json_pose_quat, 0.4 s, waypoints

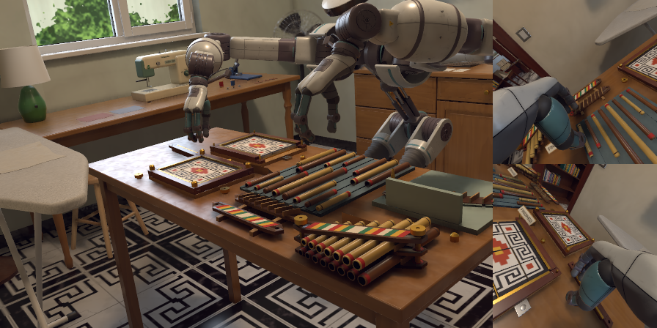R 804 -110 863, -3 1 -100, 83 56 -1, 35, tips 21 30 153, 30 86 155, 5 85 154. L 816 506 978, 1 0 -100, -100 -1 -1, 58, tips 22 -19 153, 30 -97 155, 6 -97 155. Base. Camera 1543 1336 1265, -50 -81 -31, -82 56 -10
{"right": {"position": [0.804, -0.110, 0.863], "rotation": [0.014, -0.467, -0.884, 0.001], "gripper": 0.035, "thumb": [0.021, 0.030, 0.153], "index": [0.030, 0.086, 0.155], "middle": [0.005, 0.085, 0.154]}, "left": {"position": [0.816, 0.506, 0.978], "rotation": [0.002, -0.710, 0.705, -0.002], "gripper": 0.058, "thumb": [0.022, -0.019, 0.153], "index": [0.030, -0.097, 0.155], "middle": [0.006, -0.097, 0.155]}, "base": [0.000, 0.000, 0.000]}

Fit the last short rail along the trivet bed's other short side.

{"right": {"position": [0.858, -0.131, 0.855], "rotation": [-0.001, -0.683, -0.730, 0.000], "thumb": [0.022, 0.030, 0.153], "index": [0.030, 0.085, 0.155], "middle": [0.006, 0.085, 0.154]}, "left": {"position": [0.817, 0.507, 0.977], "thumb": [0.021, -0.019, 0.153]}}
